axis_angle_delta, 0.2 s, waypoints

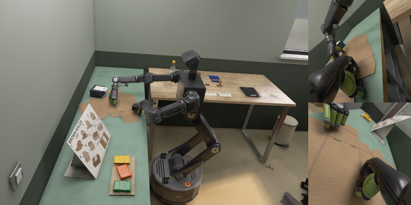R 631 -167 -2, 1 1 -100, 6 100 1, 13, tips 17 27 106, 17 66 107, 6 44 75, -10 40 66, -22 39 60. L 428 -50 1, 11 -18 -98, -50 84 -21, 22, tips 16 -21 106, 17 -72 108, 6 -44 74, -10 -40 66, -21 -39 60. Base. Camera 459 1694 1130, -8 -86 -50, -99 4 9

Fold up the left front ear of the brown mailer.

right position: -0.2 -0.2 -1.1; rotation: -0.77 0.62 0.15 0.6; gripper: 1.5; thumb: 0.0 -0.1 0.1; index: -0.2 0.4 0.4; middle: 0.0 0.0 0.0; ring: 0.0 0.0 0.0; little: 0.0 0.0 0.0
left position: 0.4 -0.8 -0.5; rotation: -0.23 0.71 0.67 0.1; gripper: 2.2; thumb: 0.0 0.1 0.1; index: 0.0 0.0 0.0; middle: 0.0 0.0 0.0; ring: 0.0 0.0 0.0; little: 0.0 0.0 0.0
base: 0.0 0.0 0.0
